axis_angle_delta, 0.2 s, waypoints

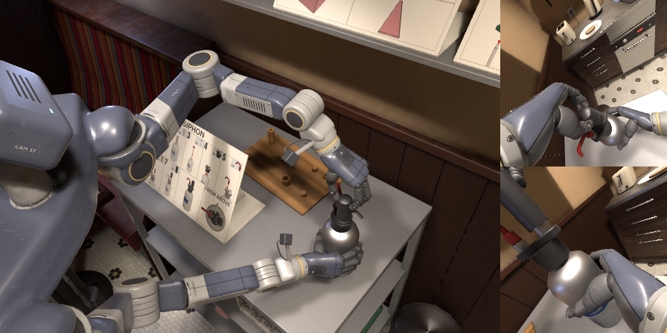R 550 202 973, 50 81 -30, 85 -53 1, 90, tips 16 -10 123, 22 95 125, 5 95 126, -11 95 122, -26 90 109. L 547 186 1166, 0 0 -100, -81 59 0, 24, tips 16 -28 124, 23 -68 125, 6 -66 125, -10 -43 55, -22 -42 51. Base. Camera 401 -404 1902, -7 70 -71, 99 -1 -11

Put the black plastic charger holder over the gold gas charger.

right position: -0.1 0.2 -0.8; rotation: -0.13 0.94 0.32 1.0; gripper: 7.5; thumb: -0.5 4.4 0.2; index: -0.1 -2.4 0.0; middle: 0.0 -2.0 -0.2; ring: 0.0 -0.7 0.0; little: 0.0 -0.3 0.1
left position: 0.1 0.2 -0.2; rotation: 0.00 0.00 -1.00 42.0; gripper: 1.0; thumb: 0.0 -1.5 -0.4; index: 0.0 0.9 -0.2; middle: 0.0 0.6 -0.2; ring: 0.0 0.0 0.0; little: 0.0 0.0 0.0
base: 0.0 0.0 0.0
